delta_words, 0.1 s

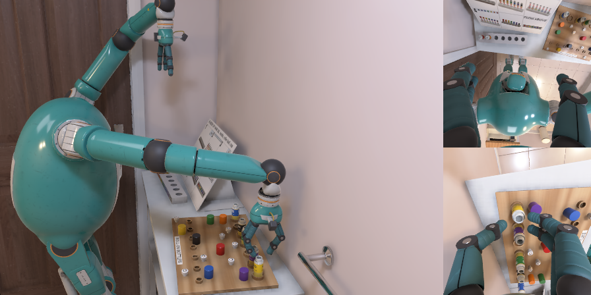R 128 621 965, -6 100 -1, -98 -6 -17, 33, tips 0 -25 145, 12 25 147, -12 25 147. L -202 195 1502, 0 100 0, 33 0 -94, 126, tips 0 75 145, 12 -74 147, -12 -74 147. Base. Camera 723, 1 32 95, 100 -3 0

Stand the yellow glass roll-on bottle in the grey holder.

R left 1 down 8 open 1t500500500i500500500m500500500 L right 0 B500500500
